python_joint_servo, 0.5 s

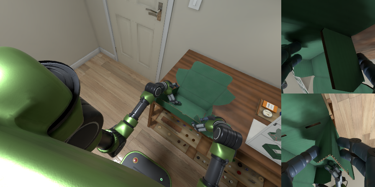R joints -8 -10 127 0 -69 -138, 480 -106 853, 19 46 -87, -92 39 0, 29, tips 0 -22 143, 12 23 145, -12 26 146. L joints -4 1 103 23 -41 -150, 604 64 833, 33 -68 -66, 94 32 14, 89, tips 0 54 146, 12 -52 146, -12 -53 147. Torso joints 558. Base. Head 33 57. Camera 89 38 1550, 46 29 -84, 54 -84 0
right.servo_j([-0.133, -0.173, 2.218, 0.004, -1.202, -2.414])
right.gripper.move(0.029)
right.move_thumb(0.000, -0.022, 0.143)
right.move_index(0.012, 0.023, 0.145)
right.move_middle(-0.012, 0.026, 0.146)
left.servo_j([-0.071, 0.016, 1.792, 0.399, -0.714, -2.619])
left.gripper.move(0.089)
left.move_thumb(0.000, 0.054, 0.146)
left.move_index(0.012, -0.052, 0.146)
left.move_middle(-0.012, -0.053, 0.147)
torso.move(0.558)
base.move(0.000, 0.000, 0.000)
head.move(0.570, 0.997)

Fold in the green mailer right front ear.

right.servo_j([-0.178, -0.175, 2.207, -0.031, -1.188, -2.369])
right.gripper.move(0.024)
right.move_thumb(0.000, -0.019, 0.144)
right.move_index(0.012, 0.022, 0.145)
right.move_middle(-0.012, 0.022, 0.145)
left.servo_j([-0.078, 0.006, 1.776, 0.396, -0.677, -2.638])
left.move_thumb(0.000, 0.052, 0.146)
left.move_index(0.012, -0.053, 0.147)
left.move_middle(-0.012, -0.052, 0.147)
